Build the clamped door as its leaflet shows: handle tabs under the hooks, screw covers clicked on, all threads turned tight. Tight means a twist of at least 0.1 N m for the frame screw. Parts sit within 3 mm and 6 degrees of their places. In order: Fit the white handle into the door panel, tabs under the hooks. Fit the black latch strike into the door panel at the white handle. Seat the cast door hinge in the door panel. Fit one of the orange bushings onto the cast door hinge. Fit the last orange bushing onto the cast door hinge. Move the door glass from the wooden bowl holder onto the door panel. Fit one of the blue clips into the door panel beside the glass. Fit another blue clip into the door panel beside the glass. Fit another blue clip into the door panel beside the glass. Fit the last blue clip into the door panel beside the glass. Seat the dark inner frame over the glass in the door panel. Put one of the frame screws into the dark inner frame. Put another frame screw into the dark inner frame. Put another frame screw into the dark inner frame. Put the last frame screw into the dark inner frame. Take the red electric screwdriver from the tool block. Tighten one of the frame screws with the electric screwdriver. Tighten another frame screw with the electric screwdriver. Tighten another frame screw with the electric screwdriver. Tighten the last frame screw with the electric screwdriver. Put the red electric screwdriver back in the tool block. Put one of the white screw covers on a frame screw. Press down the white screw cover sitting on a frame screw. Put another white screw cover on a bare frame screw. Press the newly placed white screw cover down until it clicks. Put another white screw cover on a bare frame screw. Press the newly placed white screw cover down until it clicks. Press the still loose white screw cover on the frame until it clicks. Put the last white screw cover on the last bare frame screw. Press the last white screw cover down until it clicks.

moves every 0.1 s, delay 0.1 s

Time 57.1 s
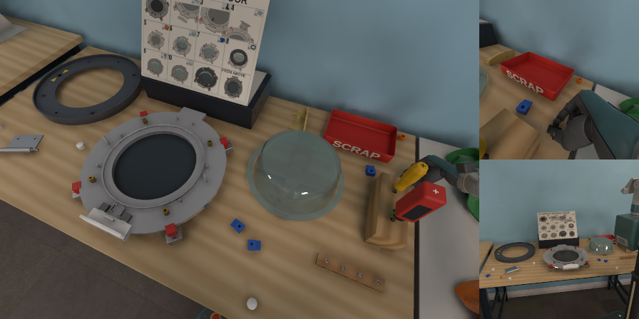C555 R619653338454588510521500598000t515535624i516556626m506544569r490540561l479539556e620567241

R498498500
Rm500500497r500501497l500500498
hold
hold
R499495499m500501498r500501499l500501499
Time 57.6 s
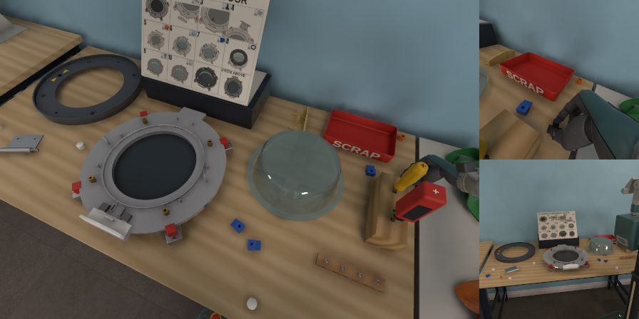C555 R619653338454588510521500598000t515535624i516555626m506544565r490541557l479539553e620567241

R499489499
R499478499
R498466498r499501499l500501499
R498452499
R498441499
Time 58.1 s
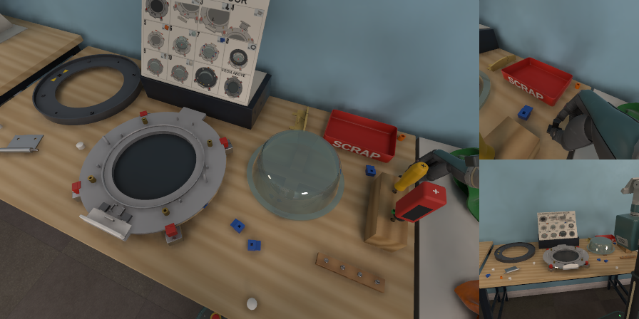C555 R619644338454588510521500598000t515535624i516555626m507545563r490542557l478541552e621563238

R499434499500500501500
R499432499
R498432499
R495434500
R488442505499501500500
